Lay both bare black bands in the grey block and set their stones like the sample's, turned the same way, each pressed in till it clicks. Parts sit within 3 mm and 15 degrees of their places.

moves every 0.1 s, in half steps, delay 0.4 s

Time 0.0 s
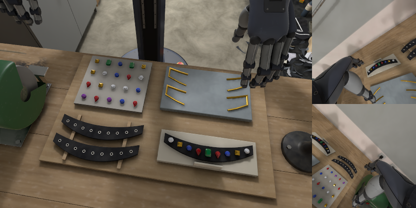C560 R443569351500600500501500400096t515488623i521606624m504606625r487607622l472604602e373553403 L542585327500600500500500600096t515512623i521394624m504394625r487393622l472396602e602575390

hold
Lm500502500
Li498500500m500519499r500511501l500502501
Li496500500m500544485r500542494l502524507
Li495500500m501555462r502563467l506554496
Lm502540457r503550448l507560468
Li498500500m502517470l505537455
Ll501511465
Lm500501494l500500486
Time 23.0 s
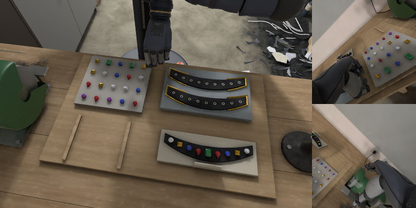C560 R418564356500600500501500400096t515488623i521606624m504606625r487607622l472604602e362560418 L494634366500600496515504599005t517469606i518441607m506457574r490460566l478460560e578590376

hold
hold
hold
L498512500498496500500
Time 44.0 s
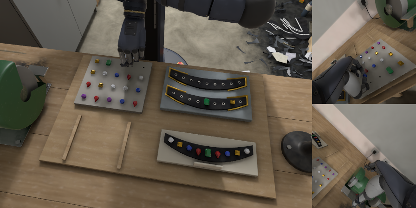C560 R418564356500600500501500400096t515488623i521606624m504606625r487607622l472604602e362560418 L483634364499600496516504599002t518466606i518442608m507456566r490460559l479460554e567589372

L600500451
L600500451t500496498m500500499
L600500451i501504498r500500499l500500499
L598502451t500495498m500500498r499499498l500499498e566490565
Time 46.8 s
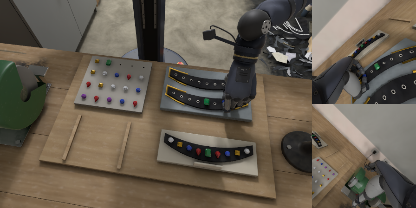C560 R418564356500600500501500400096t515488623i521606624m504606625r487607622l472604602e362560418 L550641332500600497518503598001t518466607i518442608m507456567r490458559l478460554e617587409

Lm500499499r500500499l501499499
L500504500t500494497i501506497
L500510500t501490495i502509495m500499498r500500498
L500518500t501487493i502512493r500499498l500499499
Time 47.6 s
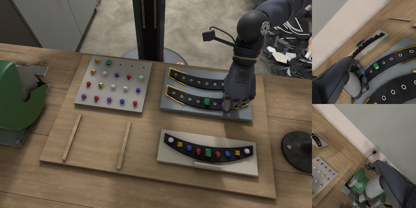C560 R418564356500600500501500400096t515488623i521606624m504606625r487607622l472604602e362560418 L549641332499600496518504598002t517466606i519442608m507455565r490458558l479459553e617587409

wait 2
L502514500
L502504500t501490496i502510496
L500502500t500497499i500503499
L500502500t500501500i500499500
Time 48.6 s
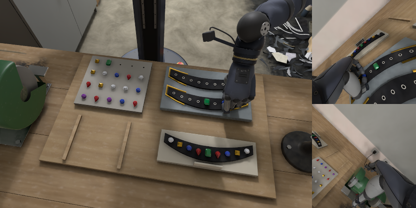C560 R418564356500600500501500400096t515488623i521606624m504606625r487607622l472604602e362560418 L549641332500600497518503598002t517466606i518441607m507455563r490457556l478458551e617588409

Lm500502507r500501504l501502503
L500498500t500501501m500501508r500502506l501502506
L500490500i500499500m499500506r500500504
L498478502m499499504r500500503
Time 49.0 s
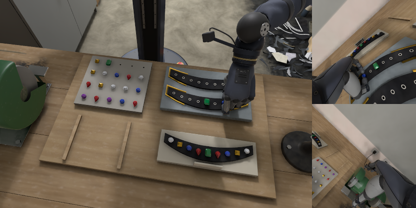C560 R418564356500600500501500400096t515488623i521606624m504606625r487607622l472604602e362560418 L549642332500600497518503598006t517469606i518439608m507455563r490457556l478458551e617588409

L481466509m500500502r500500502l500500502
L459462519t500502500i499498500m500500502l500500502e489482480
L431470531498500500500r500500501e478486467
L412486540i500499500r500501501e466496453
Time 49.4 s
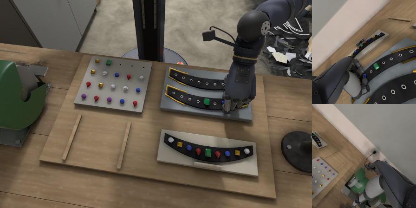C560 R418564356500600500501500400096t515488623i521606624m504606625r487607622l472604602e362560418 L549639332500600497518503598007t517469606i518437608m506457572r490458563l479461557e617587409

L403496543
L401500543500498500500r500501501
L401500545
L401500547498500500500
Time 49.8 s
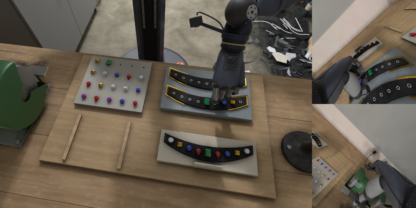C560 R418564356500600500501500400096t515488623i521606624m504606625r487607622l472604602e362560418 L535633338500600496518504598010t517471606i517435608m506457574r490459565l479461559e612585402

L401500545e420506437
L401500545e407504439
L401500543e399504444
L403502545500500502500e398502452
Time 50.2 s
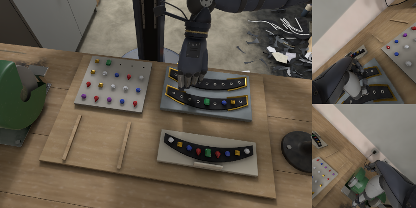C560 R418564356500600500501500400096t515488623i521606624m504606625r487607622l472604602e362560418 L513633348500600495517505598010t517471606i518435608m506457574r490460566l479461559e598587387

L403500545
L401500545500498500500
L401500543498498500500
L405502544
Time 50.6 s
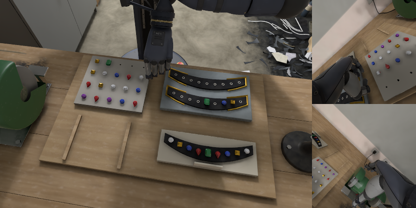C560 R418564356500600500501500400096t515488623i521606624m504606625r487607622l472604602e362560418 L491633358499600494517506598010t517471606i518435608m506457574r490460566l479461559e576588375

L418506539e402502497
L435512530
L461516517
L483516510
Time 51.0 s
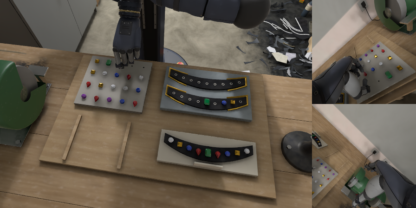C560 R418564356500600500501500400096t515488623i521606624m504606625r487607622l472604602e362560417 L469633368499600494516506599010t517471606i518435608m506457574r490460566l479461559e550590370

L494510503
hold
hold
hold
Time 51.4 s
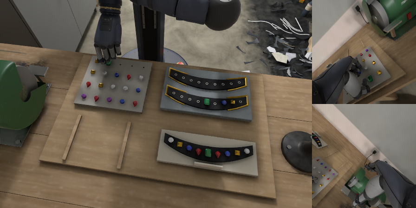C560 R418564356500600500501500400096t515488623i521606624m504606625r487607622l472604602e362560418 L459637373499600493516507599010t517471606i518435608m506457574r490460566l479461559e539591370

hold
L502512502500502500500
L502524502500504500500
L500526500
L500522500
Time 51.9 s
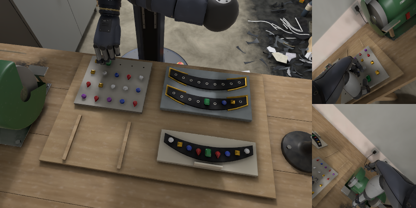C560 R418564356500600500501500400096t515488623i521606624m504606625r487607622l472604602e362560418 L459637373499600494516507599010t517471606i518435608m506457574r490460566l479461559e539592370

L500516502
L500510500
hold
hold
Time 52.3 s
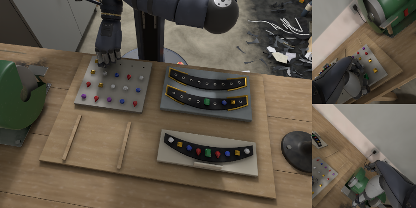C560 R418564356500600500501500400096t515488623i521606624m504606625r487607622l472604602e362560418 L459642373499600494518506598010t517471606i518435608m506457574r490460566l479461559e539594371

Lt500496500i500504500
Lt500495500i500505500
Li500505500
Lt500500499i500501499
Lt501498498i501504498m500500498r500500499l500500499
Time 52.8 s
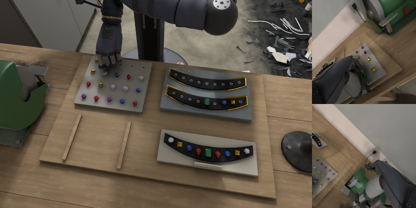C560 R418564356500600500501500400096t515488623i521606624m504606625r487607622l472604602e362560418 L459644373499600494517507598010t517471606i518435608m506457574r490460566l479461559e539595371

Lt501497498m500500497r500500497l500500497
L500498500t501496498i501505498m500500497
L500490502t500495498m500500497r500500497
L504478501t500494498i501506498m500500497r500500497l501499498
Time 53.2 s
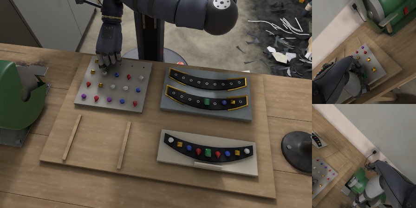C560 R418564356500600500501500400096t515488623i521606624m504606625r487607622l472604602e362560418 L459643373499600494517507598007t517469607i518437608m506457574r490460566l479461559e539595371

L515464496i501506497m500500497l501499498
L532454490t500493497i501507497m500500497r500499497l501499498e535468493
L563462482
L588478476m500500497r500499497l500500498
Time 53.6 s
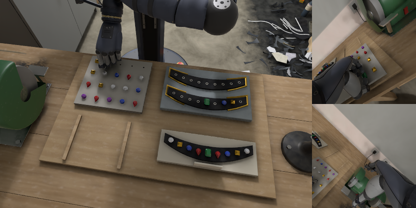C560 R418564356500600500501500400096t515488623i521606624m504606625r487607622l472604602e362560418 L459642373499600494518506598007t518469606i518438608m506457570r490460562l478461556e540594370

L599490473
L601498471m500499497r500499498l500499498e614490520
L601500471500498500500
L601500471
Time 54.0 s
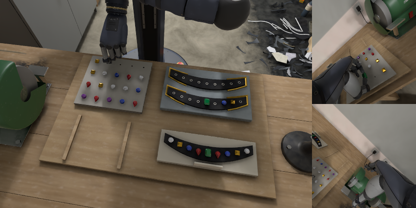C560 R418564356500600500501500400096t515488623i521606624m504606625r487607622l472604602e362560418 L467634371499600493518507598007t518469607i518438608m506457567r490459559l479459554e548589370

L603500472m500499499r500499499
L603500472e611490561
L601500471e603488571
L601500471502498498500e595490575
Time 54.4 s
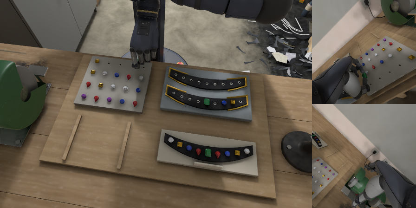C560 R418564356500600500501500400096t515488623i521606624m504606625r487607622l472604602e362560418 L492633364499600493517507598007t518469607i518438608m506456563r490458557l478459552e580588376

L601500471e586490580
L597502473e577492583
L584504475
L567508481
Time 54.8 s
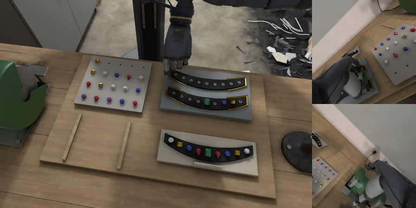C560 R418563356500600500501500400096t515488623i521606624m504606625r487607622l472604602e361559418 L515633357499600494517506598008t518469607i518438608m506455563r490457556l478458551e603586392

L542512488
L519512494
L506508497
L502504498
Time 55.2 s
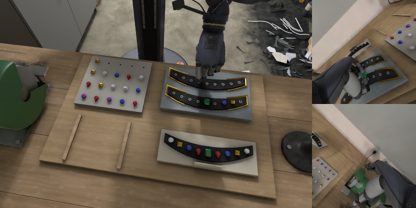C560 R418564356500600500501500400096t515488623i521606624m504606625r487607622l472604602e362560418 L535634352499600494516506599008t518469607i518438608m506455563r490457556l478458551e617585408

hold
hold
hold
hold
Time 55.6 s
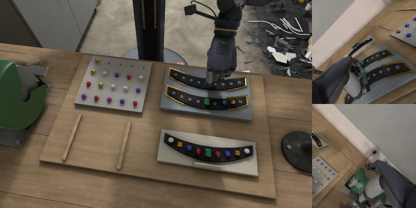C560 R418564356500600500501500400096t515488623i521606624m504606625r487607622l472604602e362560418 L539636350499600494516506599008t518469607i518438608m506455563r490457556l478458551e618586410

hold
L500510502500500502500
L500518502
L500518500
L500514500
L500512500
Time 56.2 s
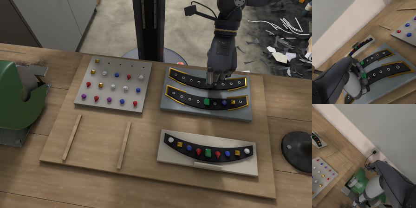C560 R418564356500600500501500400096t515488623i521606624m504606625r487607622l472604602e362560418 L539637350499600494516506599008t518469607i518438608m506455563r490457556l478458551e618586410

L500510500
L500506500
hold
hold
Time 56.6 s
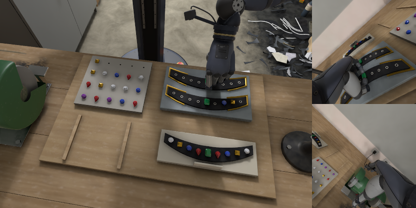C560 R418564356500600500501500400096t515488623i521606624m504606625r487607622l472604602e362560418 L539641350499600494516506599008t518469607i518438608m506455563r490457556l478458551e618588411

L500510500t501490496i502510495m500500501
L500518500t501486494i502513493
L500522500t501486493
L500526500
L500526500m500500499
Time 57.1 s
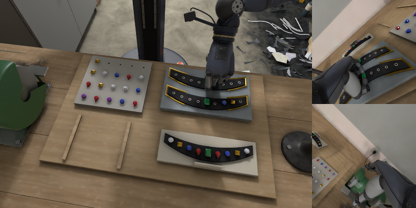C560 R418564356500600500501500400096t515488623i521606624m504606625r487607622l472604602e362560418 L539641350499600494516506599008t518469607i518438608m506455563r490457556l478458551e618588411

hold
hold
L500510498
L500500498t501490497i502511496
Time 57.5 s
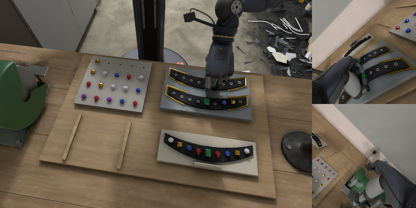C560 R418563356500600500501500400096t515488623i521606624m504606625r487607622l472604602e362560418 L539642350498600493516507598008t517469605i518437607m506455563r490457556l478458551e618589411

L500500498t501497499i501504499
Lt500501499i500499499
L500500500t500503500i500497499
Lt499503499
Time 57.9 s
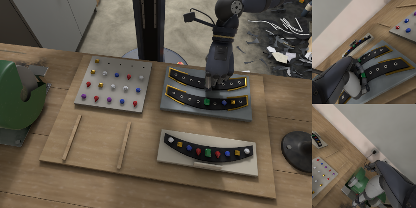C560 R418564356500600500501500400096t515488623i521606624m504606625r487607622l472604602e362560418 L539642350499600494516506599008t517469606i518437608m506455563r490457556l478458551e618588411

hold
Lt500501500i499498500m500501505r500501502l500501502
L502490500t501501501m500501506r500502506l501502506
L498480502m500500506r500500505l500502505
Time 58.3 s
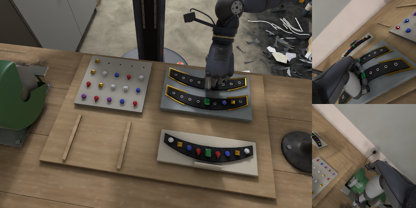C560 R418564356500600500501500400096t515488623i521606624m504606625r487607622l472604602e362560418 L539642350499600494516506599011t517471605i518435607m506455563r490457556l478458551e618588410

L483468506m500500506r500501503l500501502e492482485
L462460509t500496501i500504501m500501506r500501505l500500503
L435470517
L412484522t500496500i500505500m500500502
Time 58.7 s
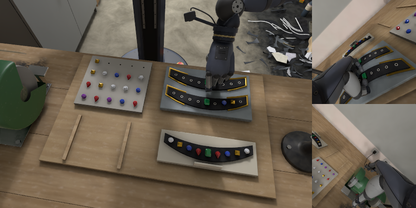C560 R418564356500600500501500400096t515488623i521606624m504606625r487607622l472604602e362560418 L539640350499600494516506599013t517473606i517433607m506456568r490459561l479460556e618588410

L402492525
L402498525502500500500t500498500i500502500e414502418
L401500527t500502500i500502499e406502423
L401500527t500497498i501506497m500500498r500500498l500500499e399506430
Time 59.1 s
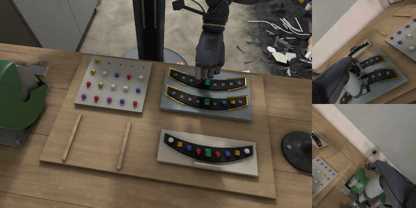C560 R418564356500600500501500400096t515488623i521606624m504606625r487607622l472604602e362560418 L525633354499600494516506599007t517469606i518437608m506457574r490460566l479461559e610586399

L399500527t500501499i500502499m500499500r499500500l500501500e390504437
L399498527t501495498i501504498m500500499r500500499l500500499e386502446
L401500527t500500502i499497502m500500501r500500501l501500501e385504458
L401498527m500500501e385504468
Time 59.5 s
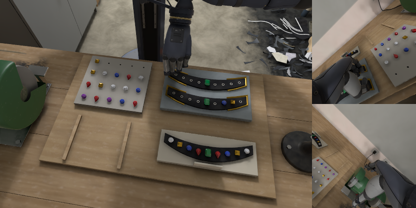C560 R418564356500600500501500400096t515488623i521606624m504606625r487607622l472604602e361559418 L503633360499600495516505599005t517468606i518440607m506457574r490460566l479461559e589587381

L401500527t500502501e384506478
L401500527t500501500i500499500e389506487
L401500527e392504495
L406502526500500500500e399504502
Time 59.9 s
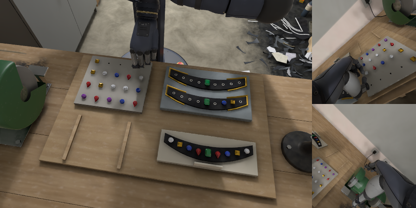C560 R418564356500600500501500400096t515488623i521606624m504606625r487607622l472604602e362560418 L481633366499600495516505599003t518466606i518440608m506457574r490460566l479461559e564588371

L420506521e412502508
L437510518
L462514511
L483514506
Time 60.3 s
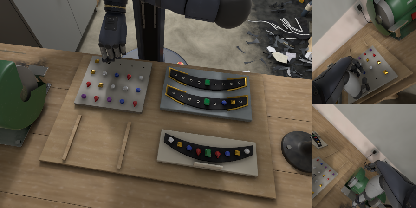C560 R418564356500600500501500400096t515488623i521606624m504606625r487607622l472604602e362560418 L459633372499600495516505599004t518467606i518439608m506456574r490460566l479461560e539589370

L496510501
L500504500
hold
L500500500
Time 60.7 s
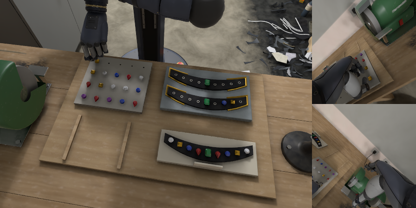C560 R418564356500600500501500400096t515488623i521606624m504606625r487607622l472604602e362560418 L449636374499600495516505599004t518467606i518439608m506456574r490460566l479461560e529590371

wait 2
L502514500500506500500
L502528500502510500500
L500528498
L500522498500502500500
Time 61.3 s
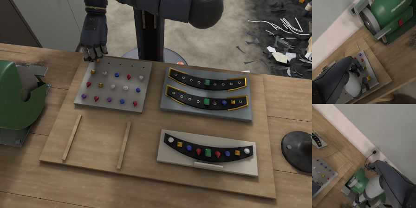C560 R418564356500600500501500400096t515488623i521606624m504606625r487607622l472604602e362560418 L449636374499600495516505599004t518467606i518439608m506456574r490460566l479461560e529590372

L500518500
L500510500
L502504500
hold
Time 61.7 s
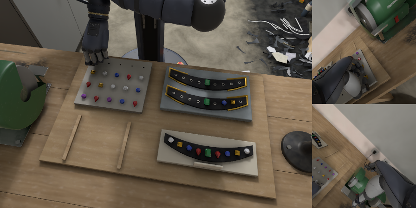C560 R418564356500600500501500400096t515488623i521606624m504606625r487607622l472604602e362560418 L449642374499600496520504598004t518467606i518439608m506456574r490460566l479461560e531593372

hold
Lt500496500i500504500
Lt500495500i500505500
hold
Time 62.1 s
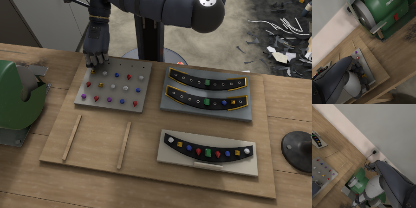C560 R418564356500600500501500400096t515488623i521606624m504606625r487607622l472604602e362560418 L449644374499600496520504598004t518467606i518439608m506456574r490460566l479461560e531594372

Lt500501500i500501500
Lt500499498i500502498m500500499r500500499l500500499
Lt501498497i501504497m500500497r500500497l500500498
L500498500i501503498l500500497
L500492500t501496498i501504499m500500497r500500497
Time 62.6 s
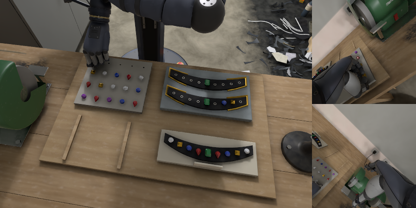C560 R418564356500600500501500400096t515488623i521606624m504606625r487607622l472604602e362560418 L449644374499600496520504598001t517465607i518442608m506456574r490460566l479461560e531594372

L502480500t500495498m500500497r500500497l500500498
L511466495500498500500t500494498i500505498m500500497r500500497l501499498
L526456487m500500497r500500497l501499498e523474493
L550462474500498500500t501494497i501506497m500500497r500500497l500499498e552470489
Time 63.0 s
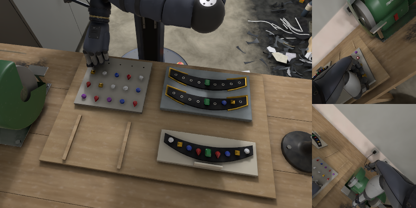C560 R418564356500600500501500400096t515488623i521606624m504606625r487607622l472604602e362560418 L449643374499600496520504598001t518466606i519443607m506456571r490460563l479461557e531594372

L574476462m500500497l500500498
L587488455502498500500
L589496454m500500497r500499498l500499498
L589500456500498498500
